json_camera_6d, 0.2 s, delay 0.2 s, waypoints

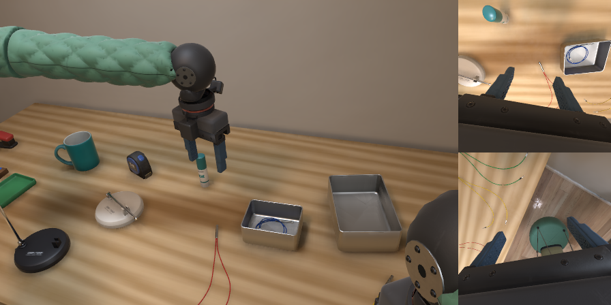R 179 235 348, 10 82 56, 27 52 -81, 110. L -47 16 797, 10 82 57, 78 28 -55, 70. Camera 626, -11 -82 -56
{"right": {"position": [0.179, 0.235, 0.348], "rotation": [0.957, -0.238, 0.168, 0.272, 0.521, -0.809], "gripper": 0.110}, "left": {"position": [-0.047, 0.016, 0.797], "rotation": [0.613, -0.499, 0.613, 0.783, 0.285, -0.552], "gripper": 0.070}}

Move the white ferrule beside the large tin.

{"right": {"position": [0.179, 0.235, 0.348], "rotation": [0.957, -0.238, 0.168, 0.272, 0.522, -0.808], "gripper": 0.110}, "left": {"position": [-0.013, 0.041, 0.797], "rotation": [0.406, -0.555, 0.726, 0.908, 0.155, -0.390], "gripper": 0.055}}
